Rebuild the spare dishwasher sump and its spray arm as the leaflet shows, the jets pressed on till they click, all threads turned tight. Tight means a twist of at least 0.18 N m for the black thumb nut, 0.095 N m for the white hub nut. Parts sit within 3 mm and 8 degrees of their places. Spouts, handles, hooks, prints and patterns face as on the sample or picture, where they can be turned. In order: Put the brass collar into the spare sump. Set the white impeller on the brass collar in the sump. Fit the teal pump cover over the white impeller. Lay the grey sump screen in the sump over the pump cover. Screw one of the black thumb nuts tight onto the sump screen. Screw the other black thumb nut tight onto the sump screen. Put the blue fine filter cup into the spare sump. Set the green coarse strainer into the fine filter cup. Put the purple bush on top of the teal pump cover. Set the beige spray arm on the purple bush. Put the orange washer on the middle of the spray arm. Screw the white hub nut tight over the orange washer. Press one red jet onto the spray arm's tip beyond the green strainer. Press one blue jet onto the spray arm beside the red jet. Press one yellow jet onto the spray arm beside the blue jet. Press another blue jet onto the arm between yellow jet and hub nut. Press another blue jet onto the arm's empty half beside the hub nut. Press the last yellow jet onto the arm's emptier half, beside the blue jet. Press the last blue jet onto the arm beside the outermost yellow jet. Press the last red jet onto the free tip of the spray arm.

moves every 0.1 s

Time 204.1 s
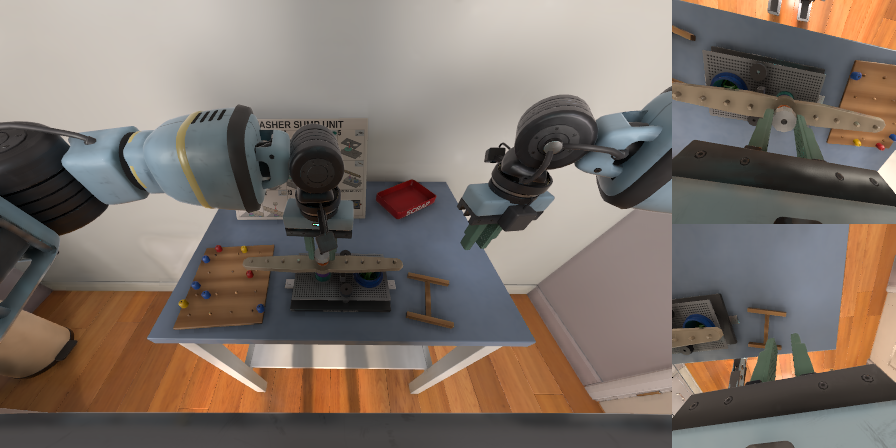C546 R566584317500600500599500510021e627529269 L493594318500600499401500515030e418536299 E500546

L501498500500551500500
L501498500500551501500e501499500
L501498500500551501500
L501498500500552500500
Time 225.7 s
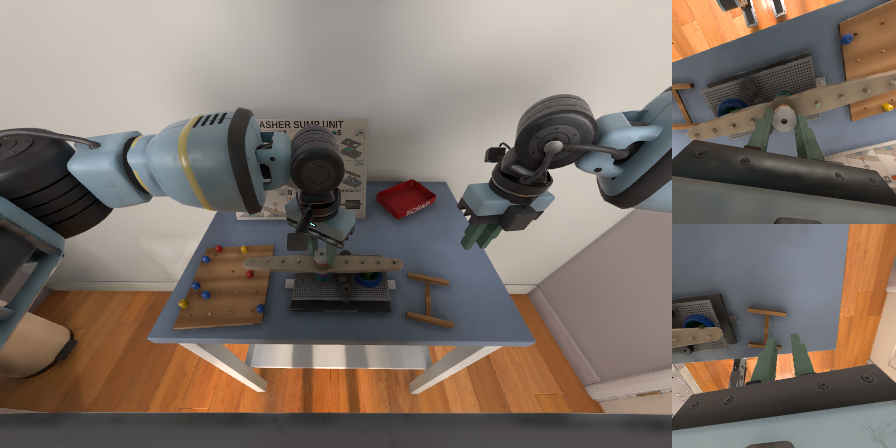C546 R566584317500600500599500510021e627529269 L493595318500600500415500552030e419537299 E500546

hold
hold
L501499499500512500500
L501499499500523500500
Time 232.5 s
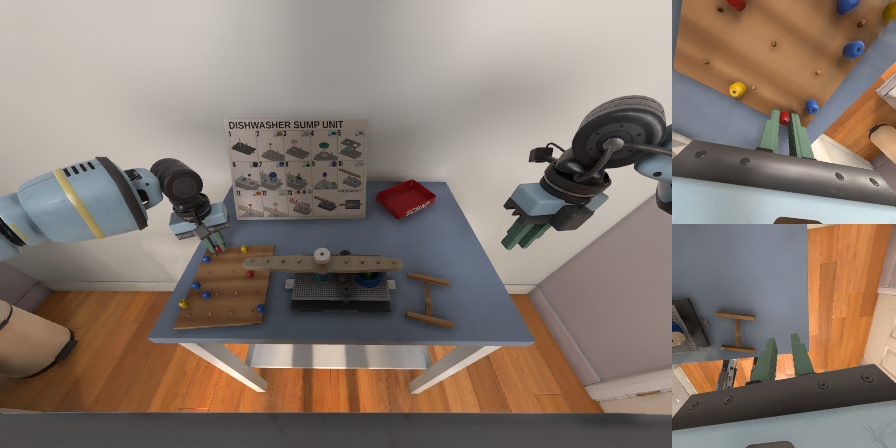C546 R586584317500600500599500510021e636533258 L422619341500600500407500463014e379549278 E500546

L525473494500487500500e507486508
L538477491499482500500e512487512
L545479490499480501500e517490515
L548480489500481500500e520491516
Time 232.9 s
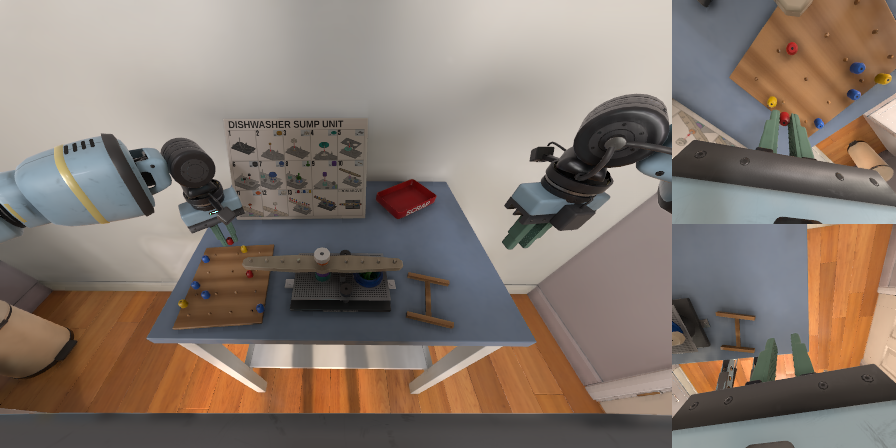C546 R586584317500600500599500510021e636533258 L436607338500600499419499442014e384543282 E500546

L548481489500481500500e522491516
L548483488500480500500e525491517
L548482489500480500500e527490517
L548482489500480500500e529490517
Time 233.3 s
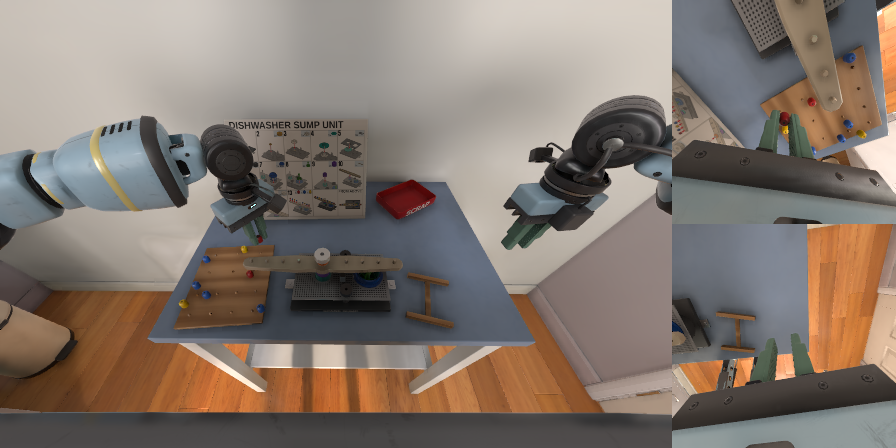C546 R586584317500600500599500510021e636533258 L455601334499600500436499423014e394540290 E500546

L548482489500480500500e531490516
L548482489500480500500e534490515
L548482490500481499500e535489513
L549485489500481499500e538489512
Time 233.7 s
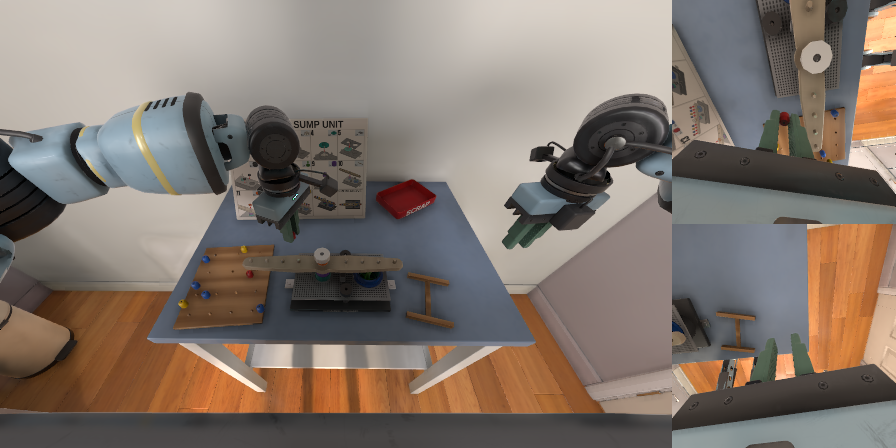C546 R586584317500600500599500510021e636533258 L479591329500600500464500407014e409535296 E500546

L549489489500480500500e541492511
L550493489500480500500e543494509
L551497489500480500500e545496507
L551502489500481500500e544498504
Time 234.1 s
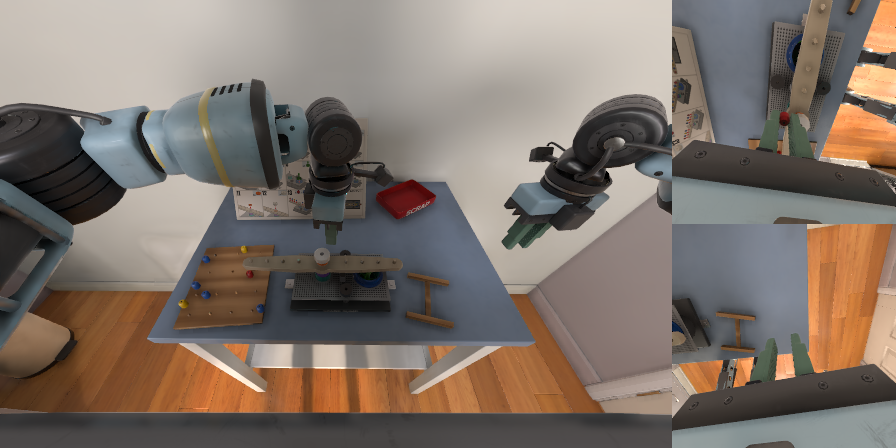C546 R586584317500600500599500510021e636533258 L498588324499600499489499401014e428532300 E500546

L551505488500481499500e545500502
L551505489500480499500
L548507489500481500500
L543508490501483500500
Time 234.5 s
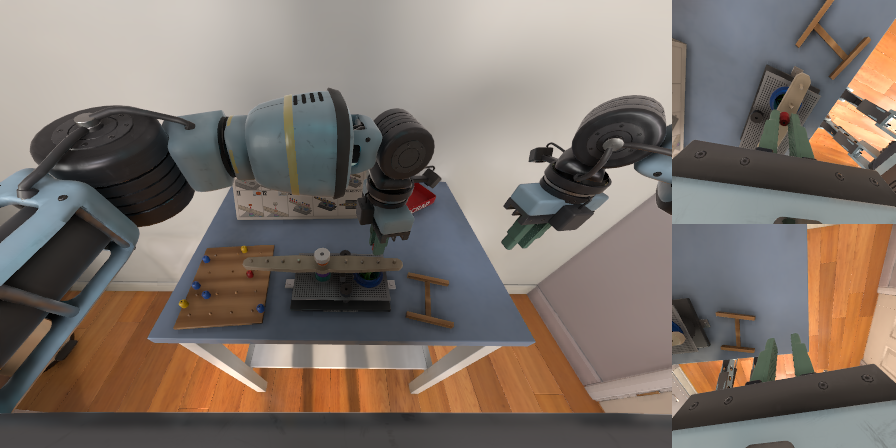C546 R586584317500600500599500510021e636533258 L520590319500600499519499402014e448533300 E500546

L529511494501487500500
L513513497500492499500
L503509500500497499500
L500503501
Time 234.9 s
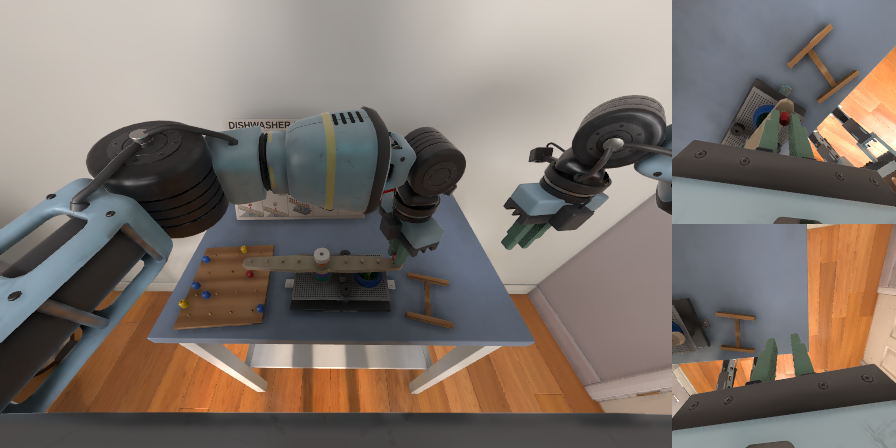C546 R586584317500600500599500510021e636533258 L531595317500600499535499406014e456536299 E500546

hold
hold
hold
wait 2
L500501500
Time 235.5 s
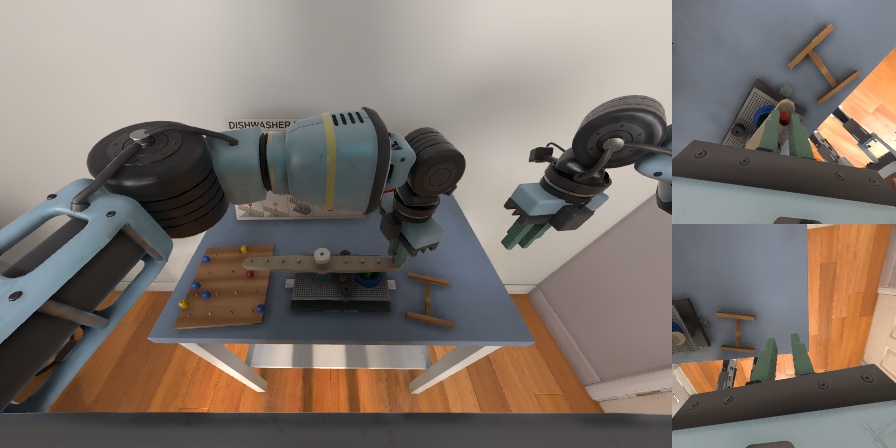C546 R586584317500600500599500510021e636533258 L531595317500600499535499406014e456536299 E500546

L500503500500499500500
L500505500
L500507500
L501509499500500502500
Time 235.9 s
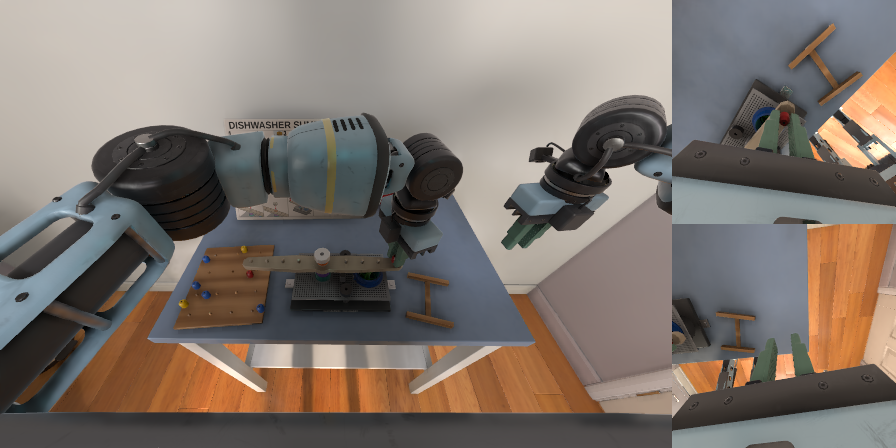C546 R586584317500600500599500510021e636533258 L531598317500600499536499407014e456537299 E500546

L501511499500500504500
L501512500501500504500e510501498
L501511500501500503500
L501508500
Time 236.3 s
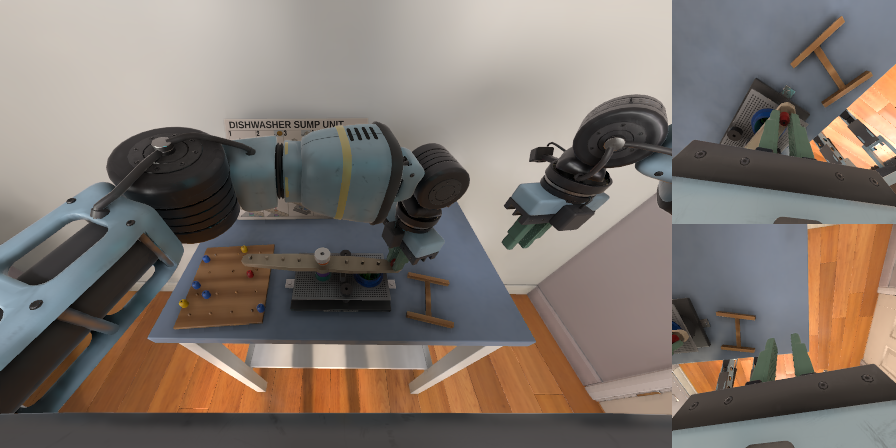C546 R586584317500600500599500510021e636533258 L531600317494600500536503407014e460537299 E500546

hold
hold
L501494500499501497500
L501482500499501494500
L500482500500500495500
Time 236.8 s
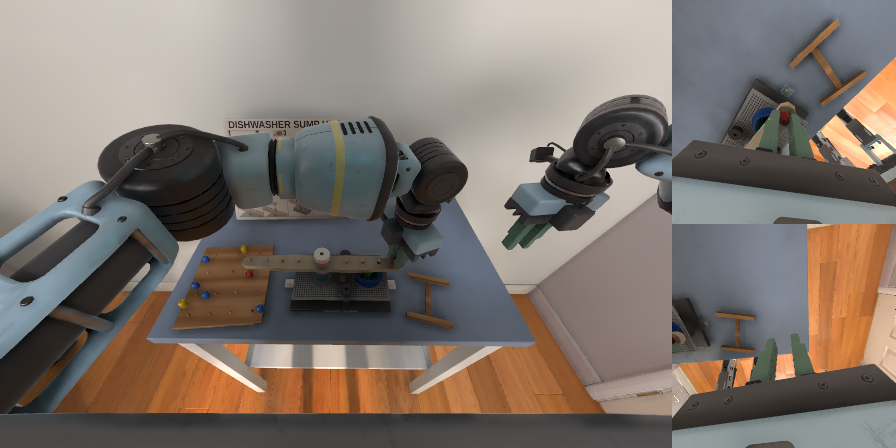C546 R586584317500600500599500510021e636533258 L531598317497600500535501406014e457536299 E500546

L501491499500500498500
hold
hold
hold
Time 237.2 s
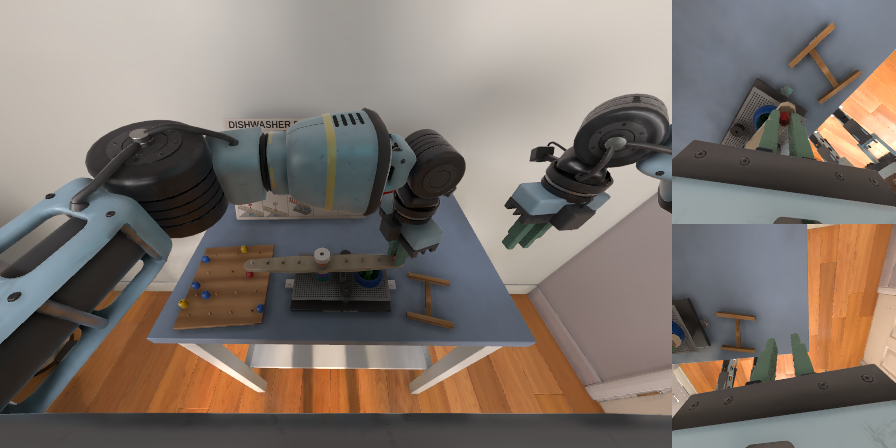C546 R586584317500600500599500510021e636533257 L531596317500600499535500406014e456536299 E500546

L502503500
L502508500500500500510
L501507500500500500509
hold
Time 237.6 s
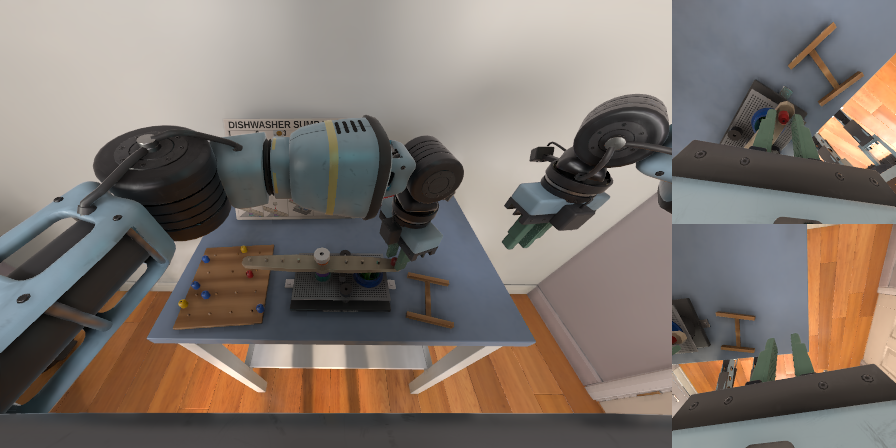C546 R586584317500600500599500510021e636533258 L531598317499600499535500406023e456537299 E500546

hold
hold
hold
hold
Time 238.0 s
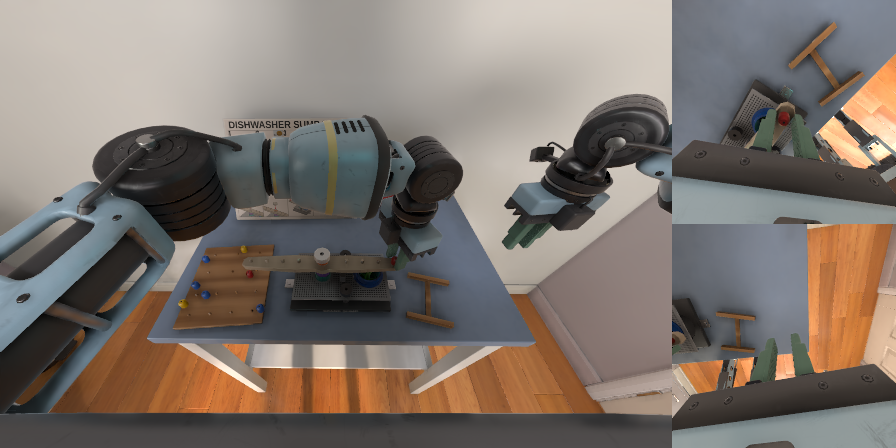C546 R586584317500600500599500510021e636533258 L531598317500600499535500406023e456537299 E500546

hold
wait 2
L495489500500498500500
L488480501500496500505
L471481504500493500500e471484503
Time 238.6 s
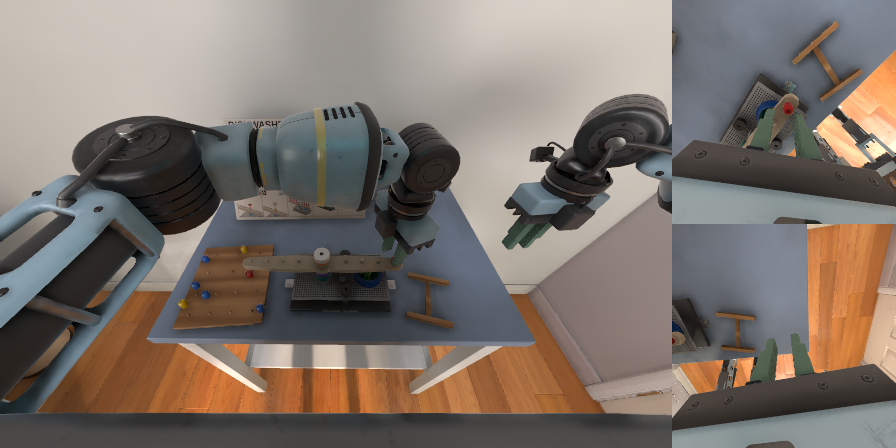C546 R586584317500600500599500510021e636533258 L528594317500600499538500408027e453535300 E500546

L456487507500490500500
L449490508500489500500
L448492507500489500500
L448493507500490500500e450494496
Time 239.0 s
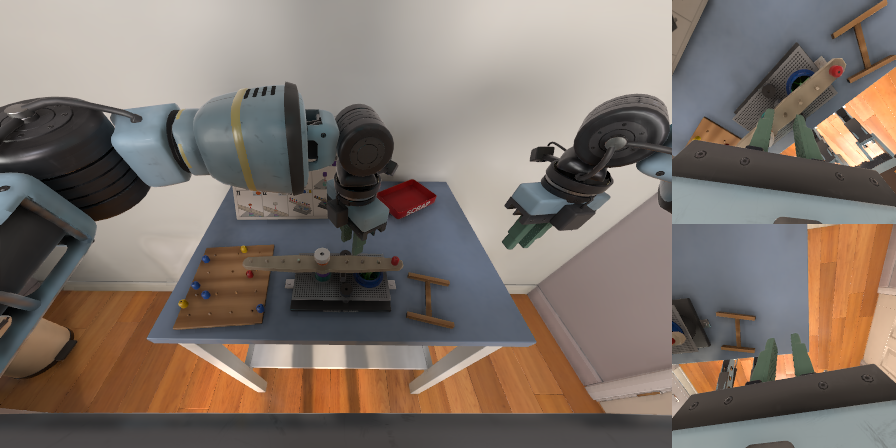C546 R586584317500600500599500510021e636533257 L508589320500600500552500415028e433531300 E500546

L448495507500490500500e452494493
L448498507499489500500e454498491
L448502507499489501500e456501489
L448506507500489501500e458503487
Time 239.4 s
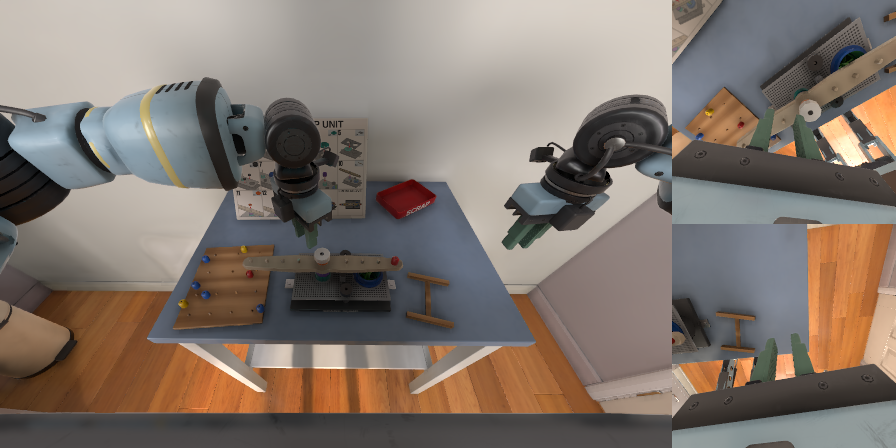C546 R586584317500600500599500510021e636533258 L482588324500600500566500425028e413530297 E500546

L449509507500489500500e459505485
L450512507500490500500
L450513507500490500500
L450513508500489500500
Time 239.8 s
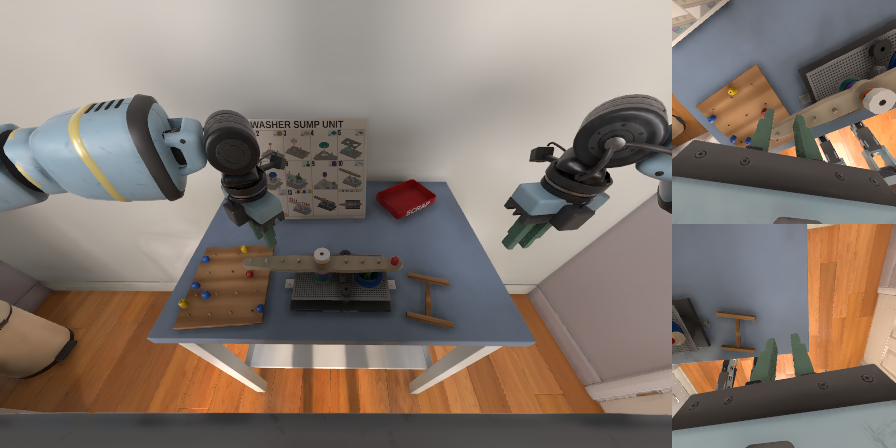C546 R586584317500600500599500510021e636533258 L460593327500600500578500437028e395533289 E500546

L450513508499489500500
L450514507500490501500e471506479
L450515507500490501500e474504479
L451515507500489500500
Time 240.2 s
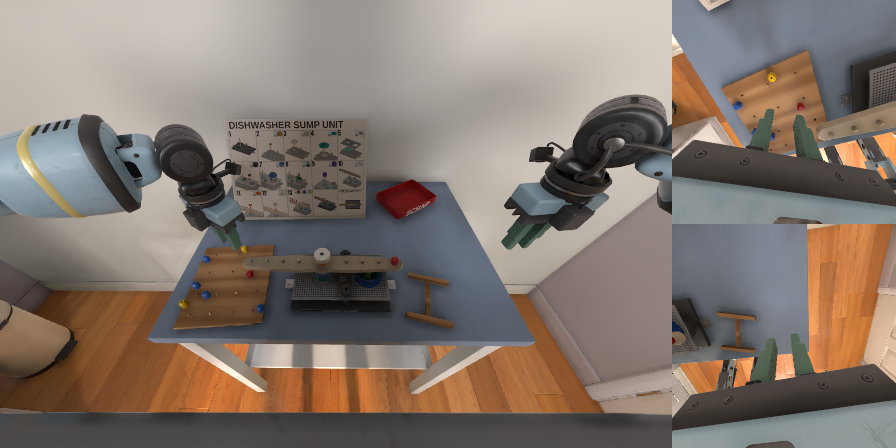C546 R586584317500600500599500510021e636533258 L438600330500600499587500450028e382536280 E500546

L451517508500489500500
L452517508500489500500
L456518507500490500500
L471518504500493500500
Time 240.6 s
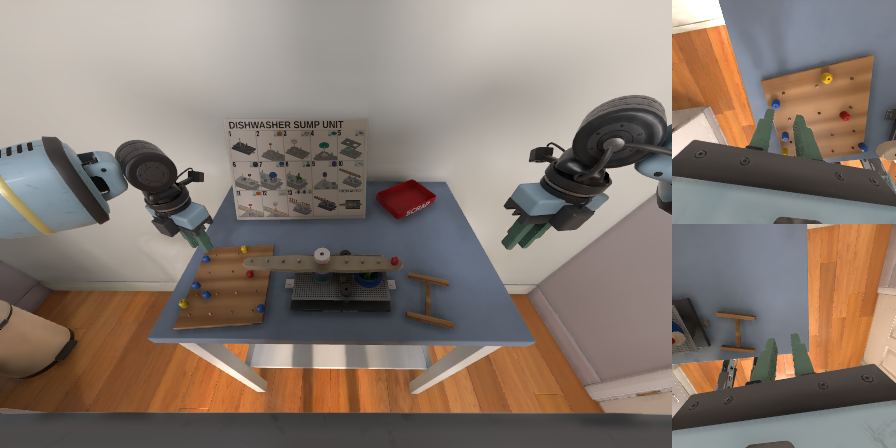C546 R586584317500600500599500510021e636533258 L420607332500600499593500463028e373541272 E500546

L487518502500496500500
L496511501
hold
hold
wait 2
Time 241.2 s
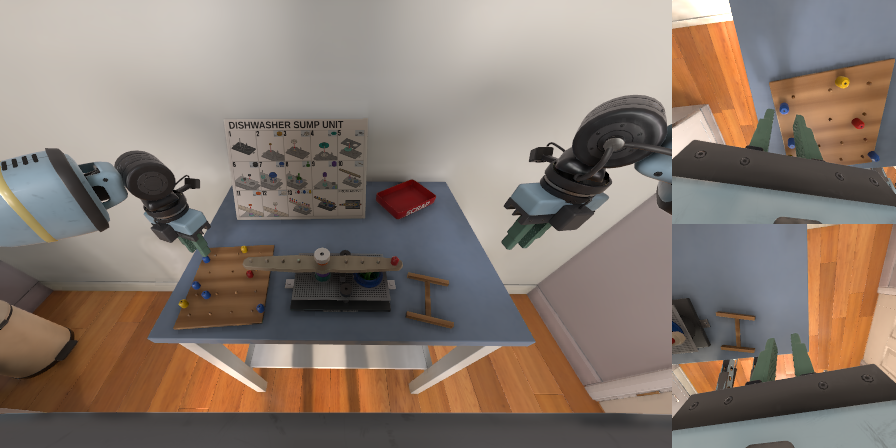C546 R586584317500600500599500510021e636533258 L416612333500600499594500466028e372543271 E500546

L500510500e502500503
L500519500
L500520500
L500516500
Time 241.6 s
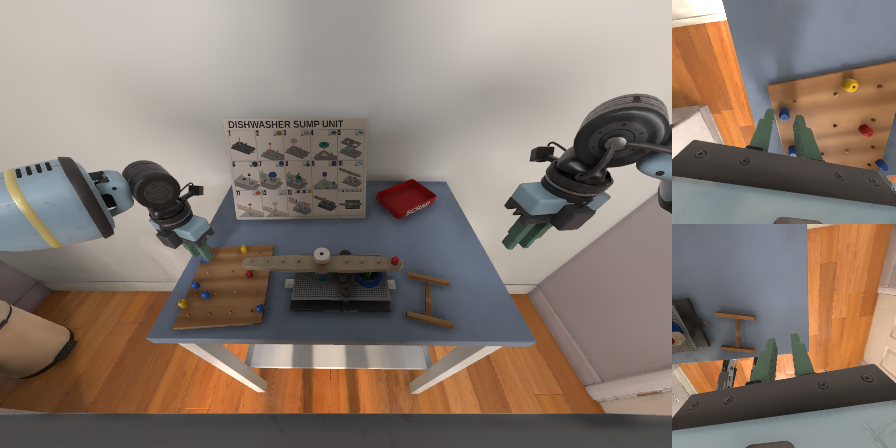C546 R586584317500600500599500510021e636533258 L416617333500600499594500466028e373544271 E500546

L500510500
hold
hold
hold
L500500500500500500480
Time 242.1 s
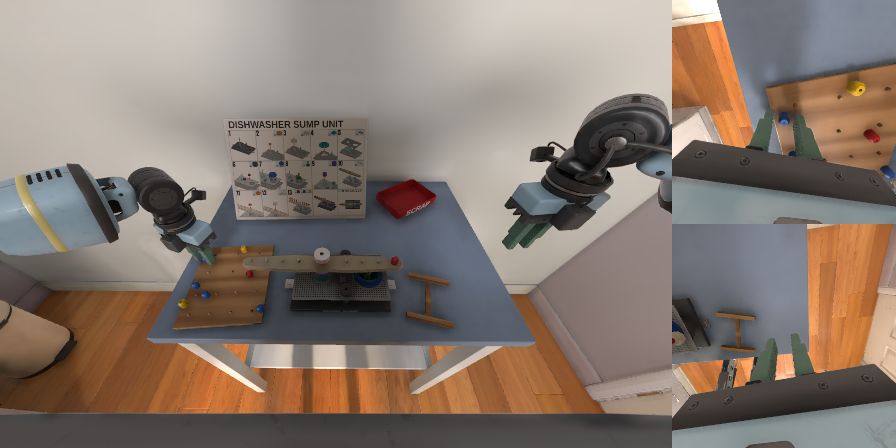C546 R586584317500600500599500510021e636533258 L416620333500600499594500466028e373545272 E500546

hold
hold
hold
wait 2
L505488499
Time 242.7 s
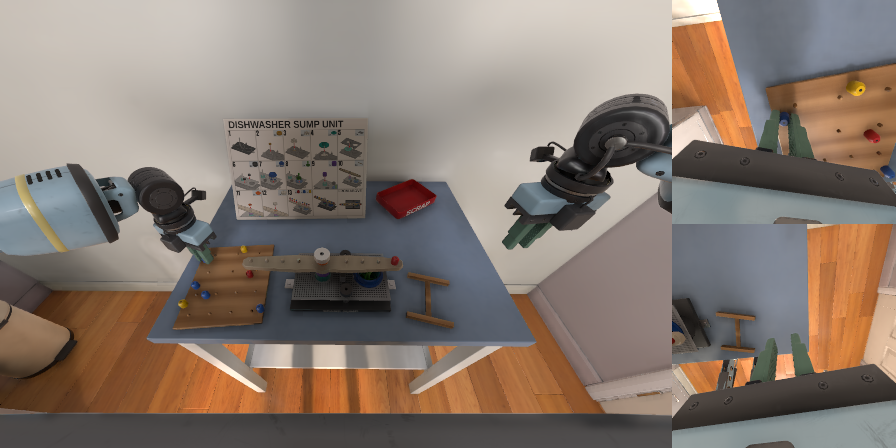C546 R586584317500600500599500510021e636533258 L416620333500600499594500466014e373545272 E500546

L512475498
L527470496
L541473493e514487515
L549475492e519486519
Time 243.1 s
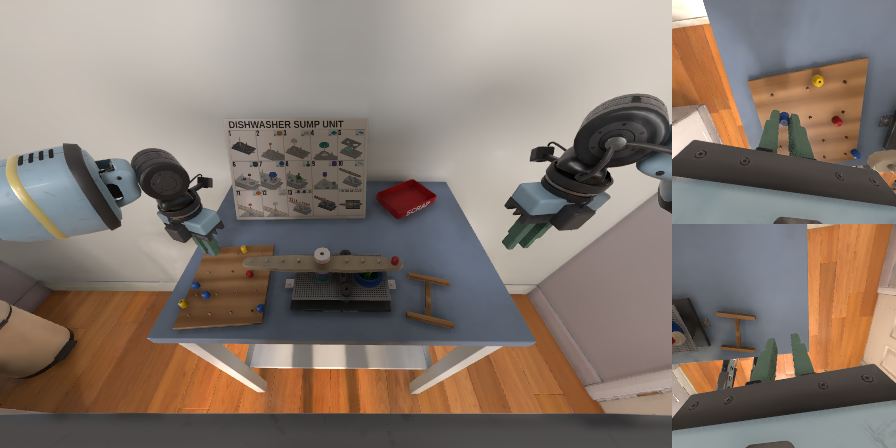C546 R586584317500600500599500510021e636533258 L425610332500600500594500466014e376541275 E500546

L550477492e523487521
L550478492
L550478492500500500500
L550480492
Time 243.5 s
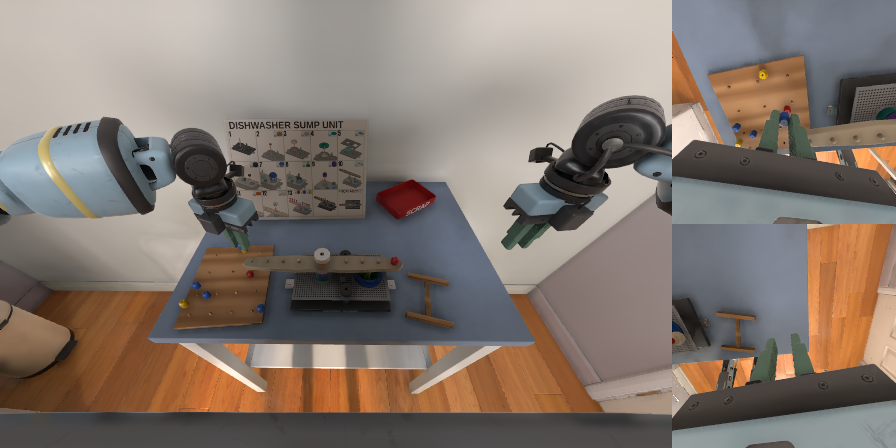C546 R586584317500600500599500510021e636533258 L449599328500600499594500466014e386536284 E500546

L551482492e533488521
L552483492e536487520
L552484492e539489519
L553485493e541490517
